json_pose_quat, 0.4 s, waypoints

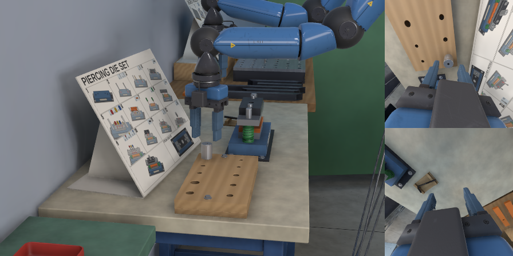R 600 -241 157, 0 0 -100, 78 -62 0, 70. L 608 234 95, 0 0 -100, 89 -46 0, 48. Base. Camera 575 1604 513, 5 -96 -28, -100 -5 -1
{"right": {"position": [0.600, -0.241, 0.157], "rotation": [0.002, -0.900, -0.435, -0.001], "gripper": 0.070}, "left": {"position": [0.608, 0.234, 0.095], "rotation": [0.002, -0.854, -0.521, 0.001], "gripper": 0.048}, "base": [0.000, 0.000, 0.000]}

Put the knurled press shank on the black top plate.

{"left": {"position": [0.607, 0.236, 0.057], "rotation": [-0.002, -0.854, -0.521, -0.001]}}
